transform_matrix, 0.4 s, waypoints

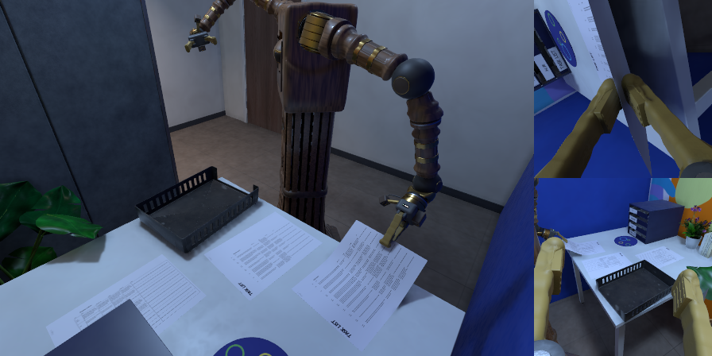R 461 -106 1238, -22 97 -7, 95 20 -22, 100. L -113 638 827, 63 50 -60, -48 -36 -80, 1. Camera 242 1191 1386, -4 -85 -53, -100 4 1
right matrix: 0.202 0.954 -0.223 0.461 0.113 0.203 0.973 -0.106 0.973 -0.221 -0.067 1.238; gripper: 0.100
left matrix: 0.617 -0.477 0.626 -0.113 -0.787 -0.361 0.500 0.638 -0.012 -0.801 -0.598 0.827; gripper: 0.001

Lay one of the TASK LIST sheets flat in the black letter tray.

right matrix: 0.201 0.954 -0.222 0.461 0.114 0.202 0.973 -0.106 0.973 -0.221 -0.068 1.237
left matrix: 0.612 -0.651 0.448 -0.039 -0.791 -0.500 0.354 0.687 -0.006 -0.571 -0.821 0.973; gripper: 0.000
